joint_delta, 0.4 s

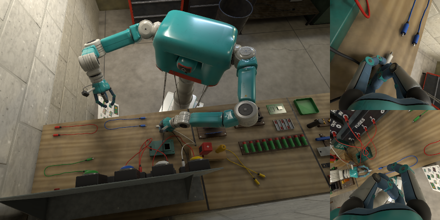R joints 53 62 -17 106 -95 88 1, 517 -279 1107, 43 42 -80, -57 -56 -60, 0, tips 0 22 80, 15 0 123, 0 -8 98, -15 0 123. L joints 88 34 -100 97 -96 25 7, 457 -30 873, 14 -59 -79, 18 -77 61, 0, tips 0 -22 80, 6 0 120, 0 8 98, -15 0 124. Torso joints 443. Base. Camera 765 112 1860, -39 -15 -91, -37 93 1

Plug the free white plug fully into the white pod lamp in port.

Rt500501505i500500500m500490490r500500500 L544522524543459539633500t500499505i485500490m500509490r517500492 B500500500
